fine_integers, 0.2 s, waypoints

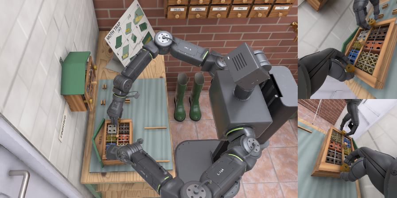R 581 -45 919, 1 3 -100, 46 89 4, 29, tips 12 18 104, 20 60 105, 5 60 106, -9 33 56, -18 33 50. L 583 142 918, 2 0 -100, -86 51 -2, 22, tips 12 -22 105, 20 -57 105, 5 -55 105, -8 -34 53, -18 -33 48. Base. Camera 457 539 1953, -3 -56 -83, -100 4 1
58132,-4499,91911,7351,30480,557,2903,1240,1839,10439,1965,6006,10508,495,5998,10550,-863,3347,5551,-1839,3284,4958,58289,14206,91825,-15492,27152,-179,2219,1212,-2163,10454,1987,-5735,10505,501,-5550,10508,-821,-3386,5326,-1753,-3280,4795,0,0,0

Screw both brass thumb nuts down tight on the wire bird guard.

58054,-4485,91834,6153,30770,557,2916,1208,1877,10437,1963,6012,10506,492,5992,10553,-868,3340,5554,-1817,3285,4959,58323,14212,91953,-18228,25359,-331,674,1312,-2163,10454,1987,-5335,10505,501,-5650,10508,-834,-3389,5519,-1727,-3281,4968,1,-4,3
